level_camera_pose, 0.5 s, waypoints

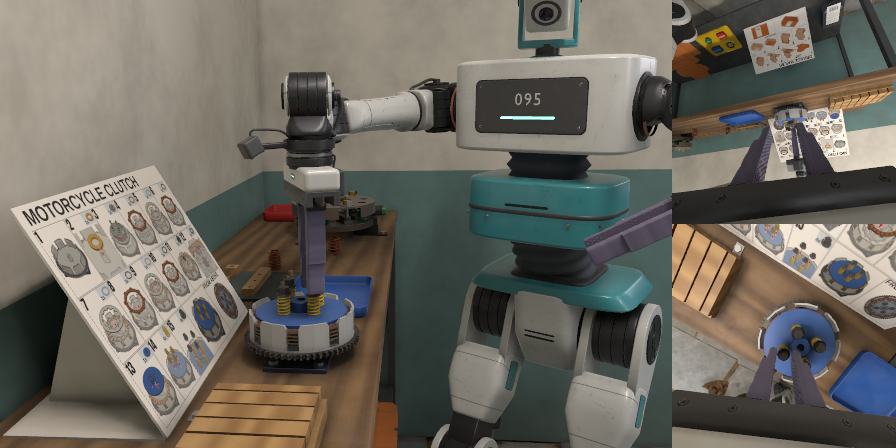R -38 258 860, 0 100 0, -29 0 96, 24. L 331 198 784, -83 50 26, -30 0 -95, 40. Base. Camera 1196, 0 20 98, 100 2 0
R490565465500600500471500596024 L583550446417550526470500405040 B500500500

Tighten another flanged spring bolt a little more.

R490565465500600500471500596000
